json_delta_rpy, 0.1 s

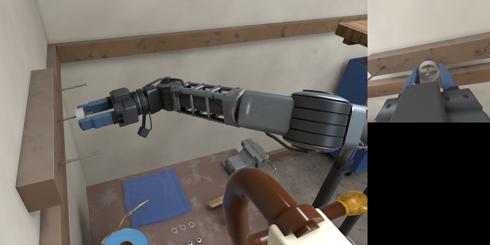R 1081 -321 543, 100 0 -10, 0 -100 1, 50. Camera 1061 258 928, -31 -74 -60, -93 37 3

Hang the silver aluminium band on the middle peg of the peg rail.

{"arm": {"position": {"x": 4.1, "y": -0.5, "z": -4.1}, "grip": 0.47}}
